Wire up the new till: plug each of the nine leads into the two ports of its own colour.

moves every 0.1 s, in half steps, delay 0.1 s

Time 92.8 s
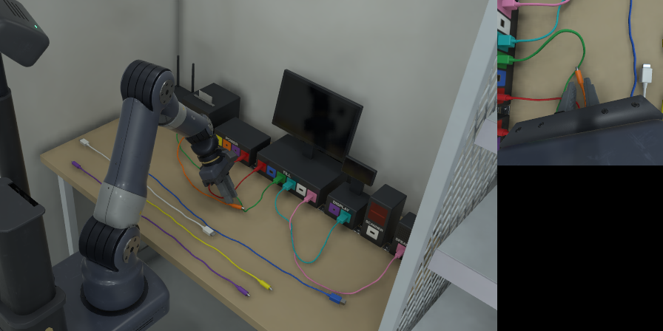C538 R509788575546587480461499408018e458673535

R510518495500500500500
hold
hold
R499498497
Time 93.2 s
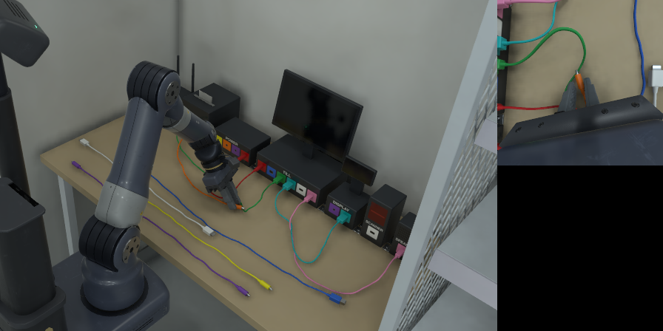C538 R511791574546586479461499408017e461675538

hold
hold
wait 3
R498478499
R495456504500498500500
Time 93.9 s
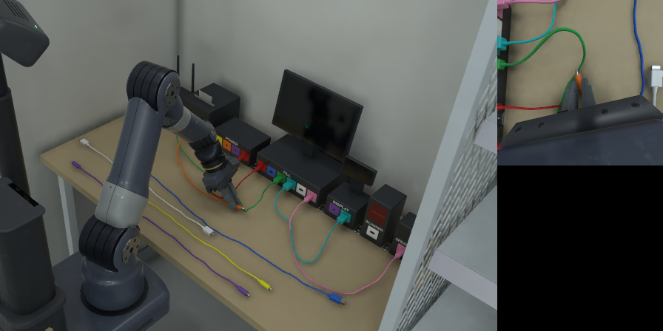C538 R511791574546587479461499408011e461675538

R488440523502484501500
R480438546502466504500
R471452570501450506500
R466472585500436507500
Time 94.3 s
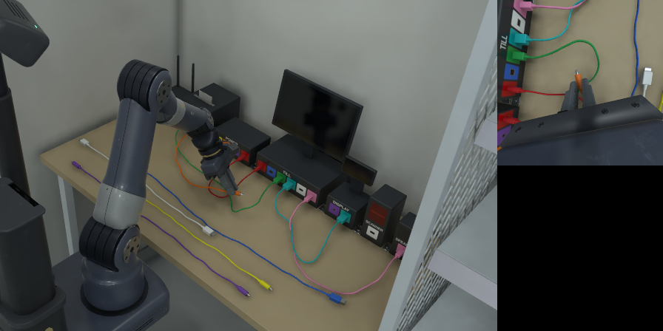C538 R509780579547587486473499404011e456671531

R463486593501430510500
R461488596501428510500
R460496595499428509500
R460500595497430508500
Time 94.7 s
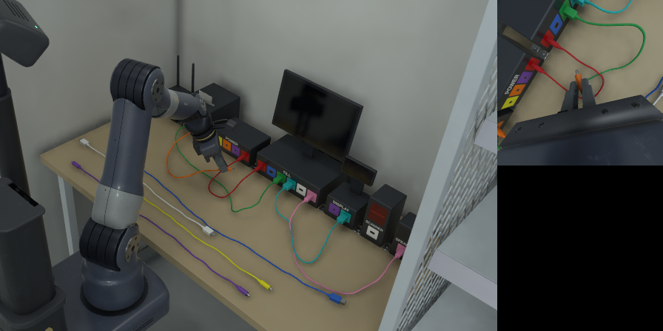C538 R501776599542590508522499402011e453671532

R462506592497432508500
R467512591498434506500
R488524573498454503500
R509532556498474503500
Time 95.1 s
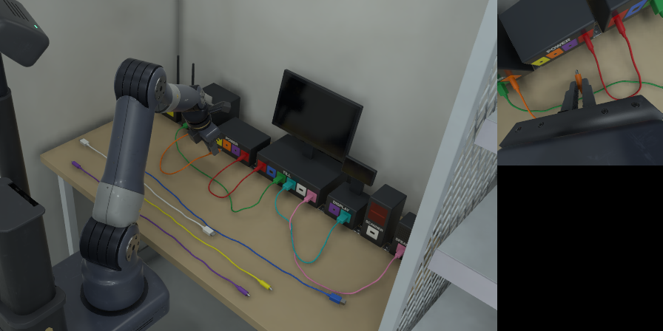C538 R492777620529593525567499426011e454674539

R520530539501488503500
R520524525
R512512510
hold
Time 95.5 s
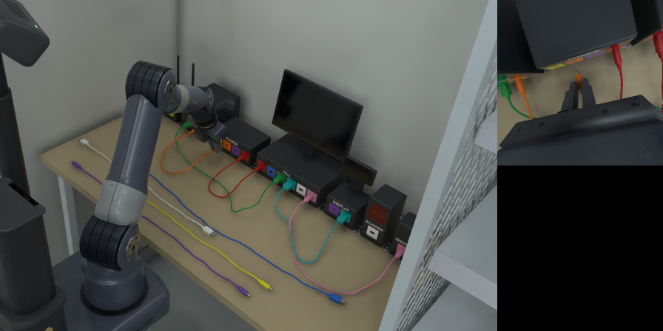C538 R495784629524593527575500434011e458680548

hold
hold
hold
R507498504501500498500
R514498511502500497500
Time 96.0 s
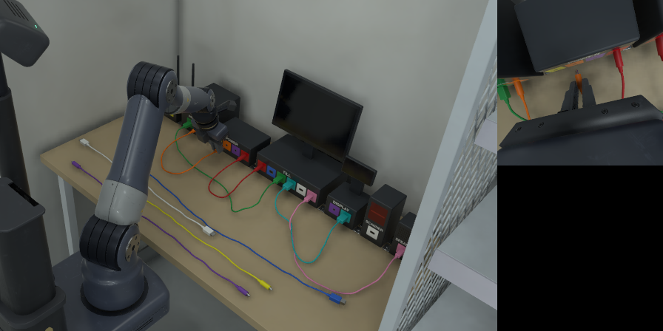C538 R496784630524593527575500434011e458681548

R517500514
R513500513501500498500
R513498513
R515498514504500498500
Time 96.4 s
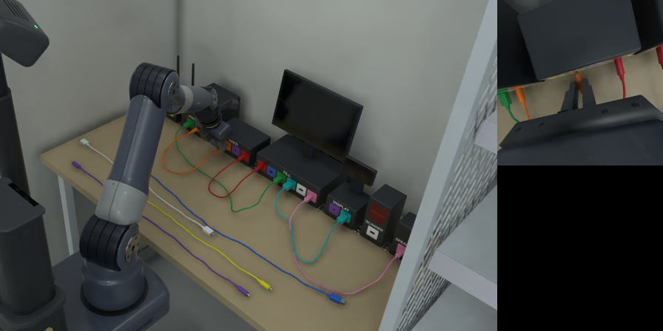C538 R498784632525593528575499434011e460683550

R519498519
R519498519505500496500
R517498518
R515498517
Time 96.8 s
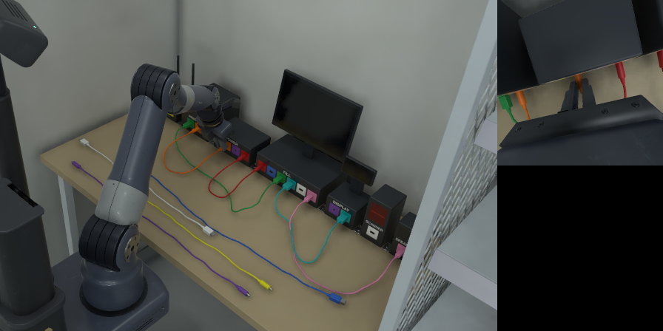C538 R499784634525593527575499434011e460684551

R507498507507500497500
R501498498504500498500
R499498497
R499498497
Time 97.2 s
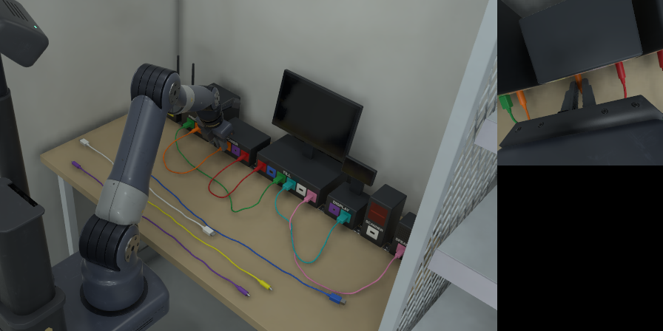C538 R499784634525593528576499434011e460683551

hold
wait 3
R500498496
hold
hold
